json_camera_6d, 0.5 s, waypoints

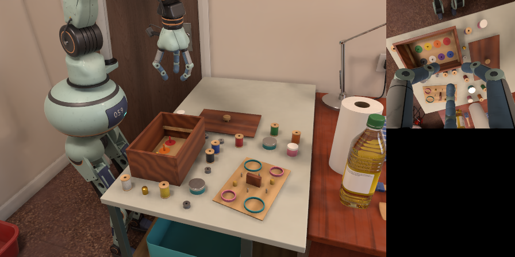R -57 -172 950, 0 79 61, 90 -26 34, 46, tips 0 -31 147, 27 15 146, -27 15 146. Base. Camera 1426, -7 -85 -52
{"arm": {"position": [-0.057, -0.172, 0.950], "rotation": [-0.431, -0.554, 0.712, 0.903, -0.265, 0.340], "gripper": 0.046, "thumb": [0.000, -0.031, 0.147], "index": [0.027, 0.015, 0.146], "middle": [-0.027, 0.015, 0.146]}, "base": [0.000, 0.000, 0.000]}

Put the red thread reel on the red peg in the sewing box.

{"arm": {"position": [0.036, -0.095, 0.993], "rotation": [0.115, -0.682, 0.722, 0.993, 0.109, -0.055], "gripper": 0.046, "thumb": [0.000, -0.031, 0.146], "index": [0.027, 0.016, 0.147], "middle": [-0.027, 0.016, 0.147]}, "base": [0.000, 0.000, 0.000]}
